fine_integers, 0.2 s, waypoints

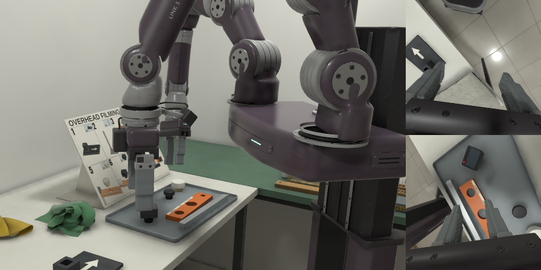R 217 -395 944, 8 33 -94, 46 -85 -26, 39. L 391 134 1052, 0 0 -100, 0 100 0, 94. Base. Camera 492 868 1333, -27 -94 -23, -96 27 4
21740,-39530,94449,-27442,-6528,-2289,3927,39146,13357,105183,0,-31394,-25,9400,0,0,0

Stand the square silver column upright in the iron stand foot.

20878,-39229,93739,-27844,-3449,-2003,3927,39146,13366,105180,0,-31389,-27,9400,-10,-5,-1
